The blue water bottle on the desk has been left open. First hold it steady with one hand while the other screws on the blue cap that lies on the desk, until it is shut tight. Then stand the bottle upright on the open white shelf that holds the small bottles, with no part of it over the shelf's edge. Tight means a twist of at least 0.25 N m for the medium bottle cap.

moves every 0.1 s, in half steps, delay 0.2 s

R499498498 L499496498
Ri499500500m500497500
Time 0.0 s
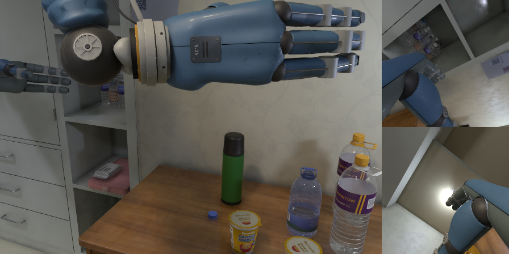C520 R541510392569502572572493431154t526483696i537667699m507668700r478668694e425427395 L387554520597505475476481405154t526517696i537333699m507332700r478331694e246474534

Ri496500500m500469498r500484502
Ri493500499m501430477r500434490 L499498498
Ri491500499m503413440r502406454
Rm503436432r504418416
Rm503472450r504461425
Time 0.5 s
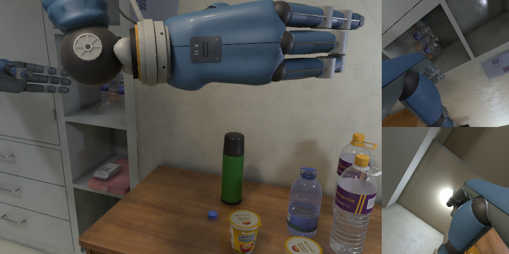C520 R541510392569502572572493431124t526483696i530667698m508598676r478603683e425427395 L387554520597505475476481405154t526517696i537333699m507332700r478331694e246474534

hold
Rm501498490r500500488
Rm500500493r500500497
R499498498t500503501i500489502 Lt500497501i500503501m500503500r500503500
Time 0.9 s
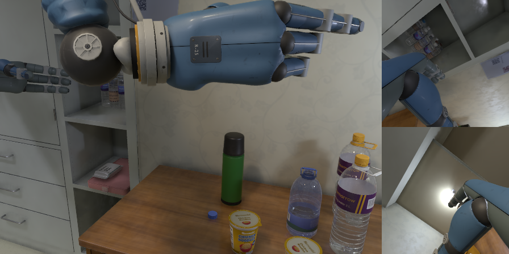C520 R541510392569502572572493431111t526482696i527667697m511570626r482564608e425427395 L387554520597505475476481405154t526517696i537333699m507332700r478331694e246474534

R503512507499502503500t500511502i500481502 L511506495501500502500t500489502i500511501m500512500r500512500
R509530520496504506500t500511502i500482502 L526520495504500505500t500489501i500511501m500512500r500512500
R516560539492506512500t500511501i500487500 L550540490506502508500t500488501i500512500m500512500r500512500
R523584555488508518500t500510500i500488500e494542559 L570556486509502511500t500493500i500505500m500502500
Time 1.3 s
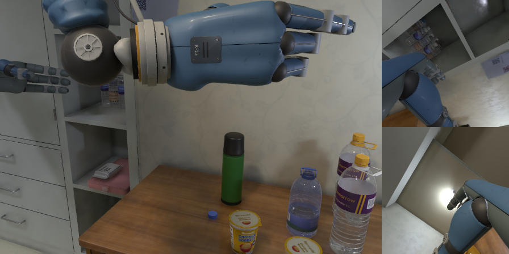C520 R542510392569503572572493431096t527489698i527652700m511570620r482564607e425427395 L387554520597506475476481405144t527510698i537341700m507340700r478339694e247474534

R524604568486510523500t500509500i500489500e488550570 L579570471511502515500t500493501i500504501m500503500r500506500
R524614572483512527500t500510499i500488500e482556577 L578576452512502519500t500499500i500502500m500503500r500502500
R522618573483512527500t500510500i500488500e480558578 L570578434513504521500t500497500i500503500m500505500r500504500
R520620574481512527500t499510500i499488500e491552562 L561578418514504522500m500505500
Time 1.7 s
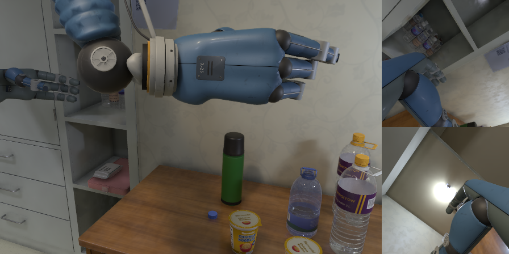C520 R545524400571513569570495429076t527502699i527637700m511570620r482564607e425432401 L397563518596512474476484404127t527500699i537349700m507346700r478349694e262475537

R521620576482512529500t500511500i500488500e505546543 L555578410514504522500t500496500m500502500r500502500
R524618577482512529500t500510500i500488500e510548539 L550578403515504524500t500484501i500509501m500505500
R526620578484512528500t500510500i500488500e523546529 L548578402515504524500t500499500i500501500m500501500
R526620578483512527500t500510500i501489500e520558537 L545576401516504524500t500491500i500505500m500505500
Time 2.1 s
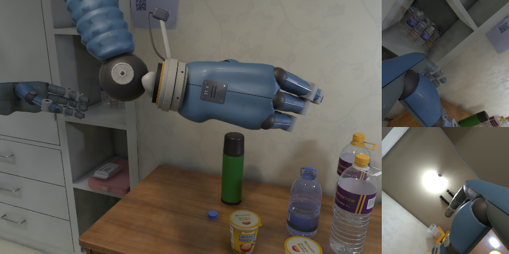C520 R549543411573528562565497424056t526515698i527622700m511570620r482564607e424440411 L407576507593524474476488404120t527497699i537351700m507351700r478351694e286478537

R527620580483512527500t500510500i500495500e524562537 L546576403516506522500t499509499i500496499m500499500
R527618580481510527500t500511500i500496500e525568539 L547578405516506522500
R529616579483510527500t500512500e534572534 L550580407514506522500
R532614576485508526500t500503500i500497500e544576527 L553582410514506522500
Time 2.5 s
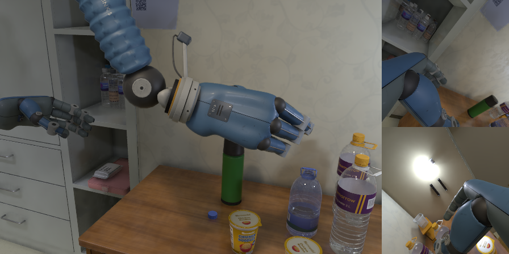C520 R554562423572543554560499420038t526527698i528612700m511570620r482564607e426447416 L414589493589538475476493403112t526493699i537355700m507354700r478351694e309483533

R539608568489506520500t501511498i502488498m500500497r500501497e550588527 L556580416514506522500
R549600560t500503500i500499500m499500500r500500499 L556576420514504522500
R552582547t501512498i501492498m500500498r500500498 L549564436512504519500
R548566536t500501501i499506501m500500502r500500502 L539550447508504514500
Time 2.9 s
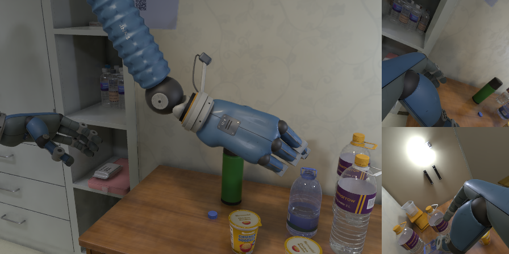C520 R559581434569556547556500417025t527537698i529605699m511570618r482565605e431457420 L422602480584549476474497403119t526498698i537353700m507353700r478351694e329490524

R533540523 L523532467506502508500
Rt499497501 L510514483502502506500
hold
hold
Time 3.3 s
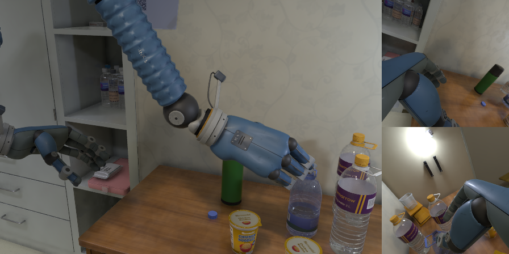C520 R566592440568558546556500417023t527540698i528608700m511570620r482565607e438469423 L428611472579557478473500404119t526498698i537353700m507353700r478351694e342495516

hold
hold
hold
hold
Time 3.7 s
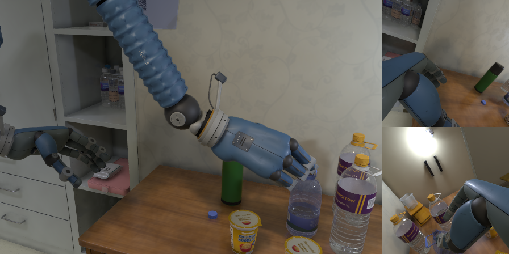C520 R567592440568557546556500417024t527540698i528609700m511570620r482565607e439470423 L428611472579557478473500404119t526498698i537353700m507353700r478351694e343495516

L496496500
R495490498 L496494500
hold
hold
hold
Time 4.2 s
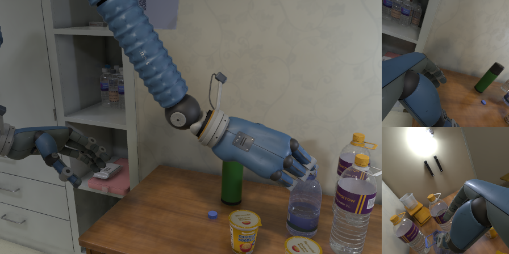C520 R567592440568557546556500417024t527540698i528609700m511570620r482565607e439470423 L428611472579558477473500404119t526498698i537353700m507353700r478351694e343495516

hold
R513508510
R527520519
R543534530
R548540532
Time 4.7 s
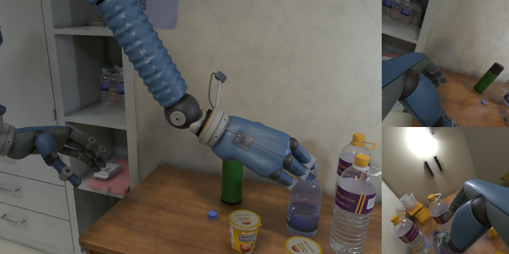C520 R567592440568557546556500417024t526540698i528609700m511570620r482565607e439470423 L428611472579557477473500404119t526498698i537353700m507353700r478351694e343495516

R545536531
R536528524
R521516515 L496496500
Re510534504
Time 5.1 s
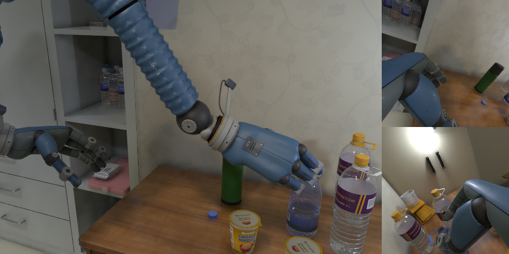C520 R574598445568558546556500417024t526540698i528609700m511570620r482565607e443478423 L428611472579558478473500404119t526498698i537353700m507353700r478351694e343495516

hold
hold
hold
hold
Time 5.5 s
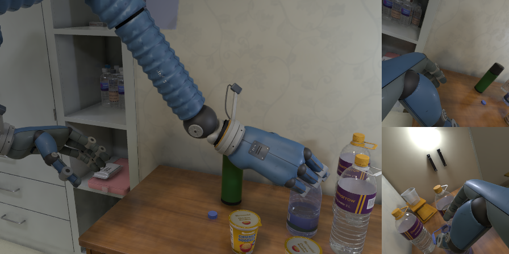C520 R577600447568557546556500417024t526540698i528609700m511570620r482565607e445482424 L428611472579557478473500404119t526498698i537353700m507353700r478351694e343495516

Rt500506500i500495500
hold
Rt500506500i500494500
Rt500501500i500494500
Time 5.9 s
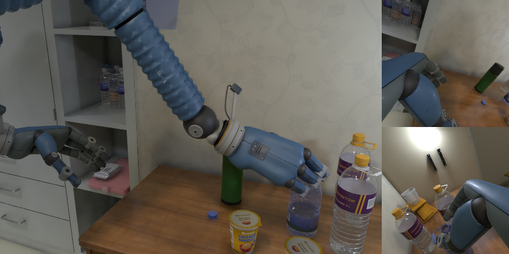C520 R577600447568557546556500417023t526541698i528609700m511570620r482565607e445482424 L428611472579557478473500404119t526498698i537353700m507353700r478351694e343495516

Ri501494500
Rt500499500i501494500
Ri501494500
Ri500494500
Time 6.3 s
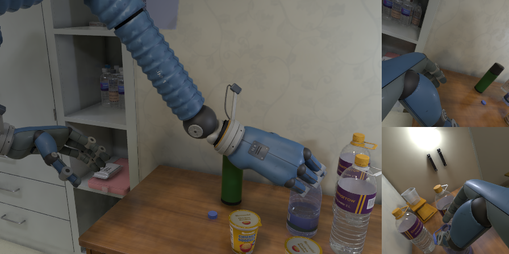C520 R577600447568557546556500417015t526544698i528601700m511570620r482565607e444482424 L428611472579557478473500404119t526498698i537353700m507353700r478351694e343495516

Ri500494500
Rt500503499i500498499
Rt501512498i502491497m500500497r500500497
Rt502519495i503485494m500499495r500500495
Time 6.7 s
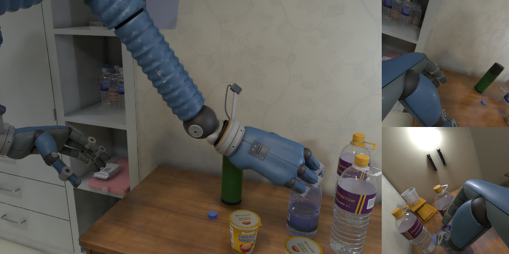C520 R577600447568557546556500417013t526544698i529595701m511570620r482565607e445482424 L428611472579557477473500404119t526498698i537353700m507353700r478351694e343495516

Rt502518495i503484494m500499495
Rt501516496i502484495m500500495r500500495
Rt500516496i502483495m500500495r500500495
Rt500517496i502483494m500500495
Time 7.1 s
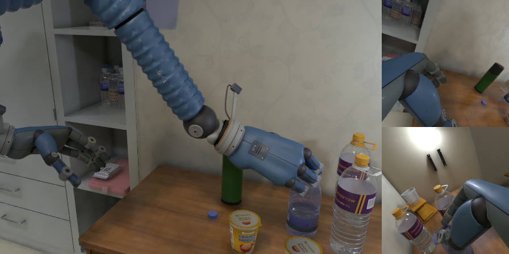C520 R577600447568557546556500417004t528550697i530591699m511569615r482565602e445482424 L428611472579557477473500404119t526498698i537353700m507353700r478351694e343495516

Ri503482493m500500495r500501496
Rt501519495i503481493m500500495r500501496
Rt501520494
Rt501521494i503481493m500501497r500502497
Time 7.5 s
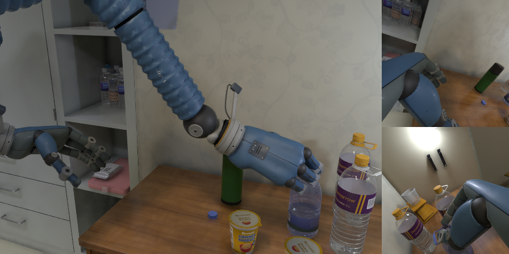C520 R577600447568557546556500417004t527550697i530590699m511570610r482565597e445482424 L428611472579557478473500404119t526498698i537353700m507353700r478351694e343495516

R496496500i503480492
R491486504t502522493i504479492m500501498
R484474509t502523493i504478491
R465464519500496500500
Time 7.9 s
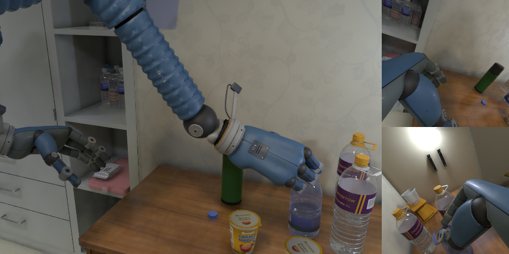C520 R577600447568557546556500417005t527550697i530590699m511571605r482568593e444482424 L428611472579557477473500404119t526498698i537353700m507353700r478351694e343495516

R447460529499492498500t503524493i504476491m500500498r500500499
R425458538499486498500t504525492i504475490m500501498r500501498
R407462543499482498500t505526492i504474490
R391470541500480500500
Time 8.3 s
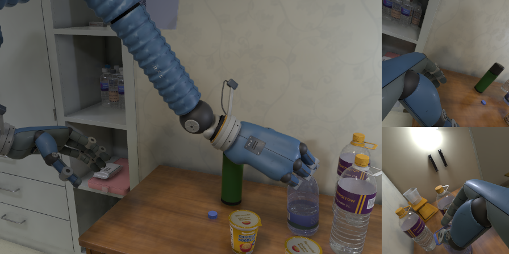C520 R574597449567557547558500418003t525552697i530590699m511571604r482568593e442478424 L428611472579558477473500404119t526498698i537353700m507353700r478351694e343495516

R381478532500478500500t506528491i505473489m500500499e472450495
R374486525500478500500e481450486
R368496516501476502500t503521493i503481492r500500499e485454485
R365502513501476502500i503481492m500500499e485462489
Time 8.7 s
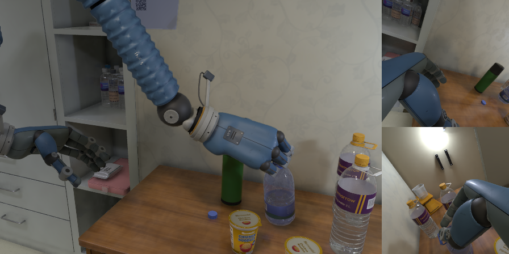C520 R559592456563557553565499424000t526561695i532579696m511572602r482569591e433470426 L428611472579557477473500404119t526498698i537353700m507353700r478351694e343495516

R364502512501474502500t500496503i498508504m500498518r500496516e501460478
R362500512501474502500t501498503i499506504e503464477
R364500512501474502500t501500502e499470483
R395498509t501503501i500500501r500500504
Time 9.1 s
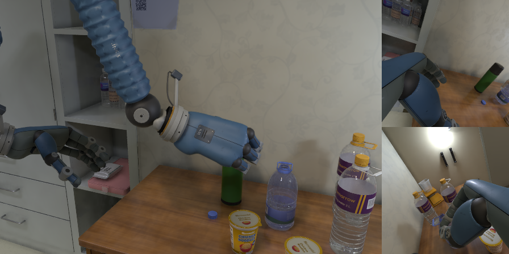C520 R539592458556557560573499432000t526561695i531580697m511571604r482567593e430462424 L428611472579557477473500404119t526498698i537353700m507353700r478351694e343495516

R432500504t500505500i500498500
Rt500505500
R489502500501496502500t500502499i500497499
Rt502514495i503484494m500500497r500500497
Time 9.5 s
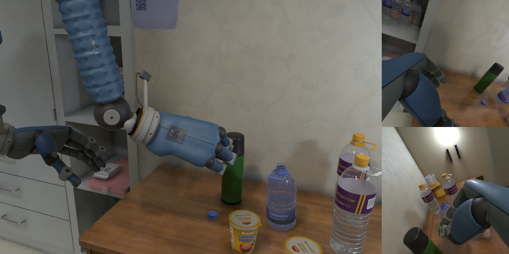C520 R522591460550557565580499440000t526561698i530585701m511570620r482565607e428457422 L428611472579557477473500404119t526498698i537353700m507353700r478351694e343495516

Rt501507498i502491497m500499495r500500495
Rt500503499i500497499m500499495
Rt500502500i500499500m500500495r500500495
Rt500502499m500500495r500500495
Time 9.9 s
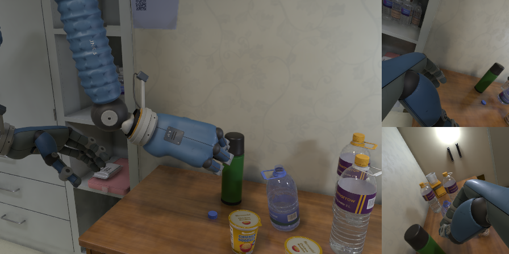C520 R521592460548557566581500441000t527563697i531583700m511570617r482565604e429457422 L428611472579557477473500404119t526498698i537353700m507353700r478351694e343495516

Rm500500496r500501496
Rm500501497
hold
hold
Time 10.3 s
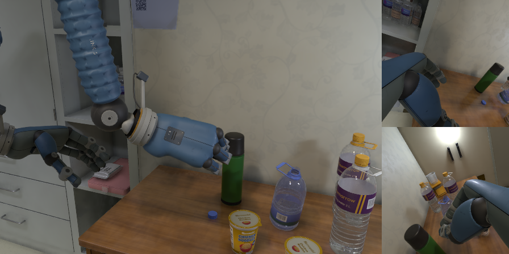C520 R521592460548557566581500441000t526562698i531584701m511569611r482565598e429457422 L428611472579557477473500404119t526498698i537353700m507353700r478351694e343495516

hold
hold
hold
hold
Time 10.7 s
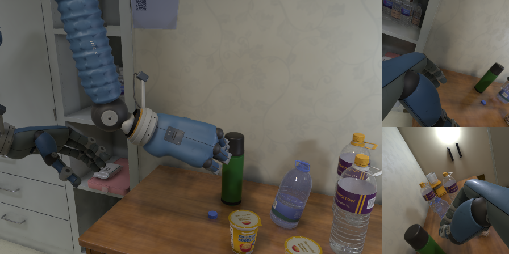C520 R521592460548557566581500441000t526562698i531584700m511571609r482566597e429457422 L428611472579557477473500404119t526498698i537353700m507353700r478351694e343495516

hold
hold
hold
hold
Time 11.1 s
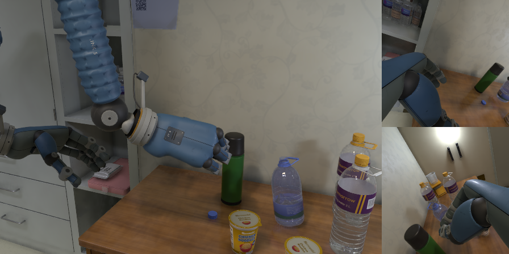C520 R521592460548557566581500441000t526562698i531584700m511571609r482566597e429457422 L428611472579557477473500404119t526498698i537353700m507353700r478351694e343495516

hold
hold
hold
hold
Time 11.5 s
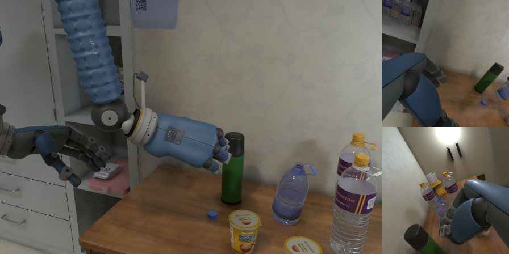C520 R521592460548557566581500441000t526562698i531584700m511571609r482566597e429457422 L428611472579557477473500404119t526498698i537353700m507353700r478351694e343495516

hold
hold
hold
hold
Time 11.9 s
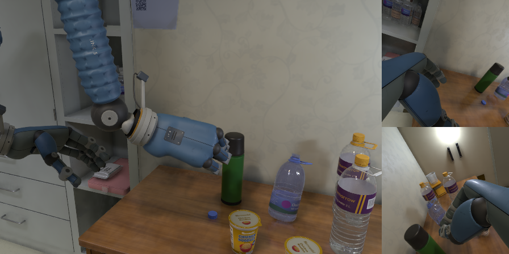C520 R521592460548557566581500441000t526562698i531584700m511571609r482566597e429457422 L428611472579557477473500404119t526498698i537353700m507353700r478351694e343495516

hold
hold
hold
hold
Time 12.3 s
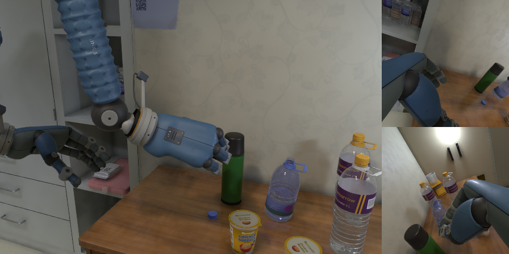C520 R521592460548557566581500441000t526562698i531584700m511571609r482566597e429457422 L428611472579557477473500404119t526498698i537353700m507353700r478351694e343495516

hold
hold
hold
hold
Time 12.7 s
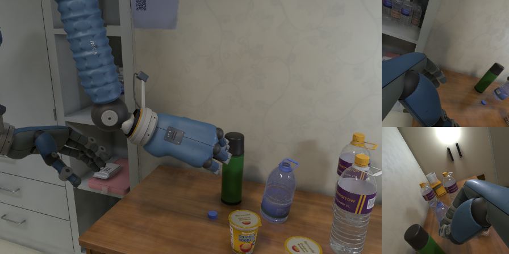C520 R521592460548557566581500441000t526562698i531584700m511571609r482566597e429457422 L428611472579557477473500404119t526498698i537353700m507353700r478351694e343495516

hold
hold
hold
hold
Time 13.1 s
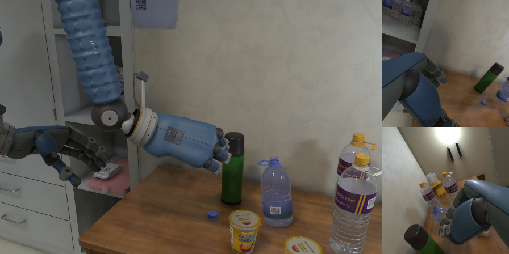C520 R521592460548557566581500441000t526562698i531584700m511571609r482566597e429457422 L428611472579557477473500404119t526498698i537353700m507353700r478351694e343495516

hold
hold
hold
hold
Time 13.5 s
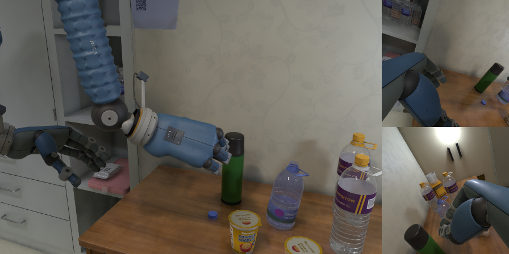C520 R521592460548557566581500441000t526562698i531584700m511571609r482566597e429457422 L428611472579557477473500404119t526498698i537353700m507353700r478351694e343495516

hold
Rt500502499
hold
hold
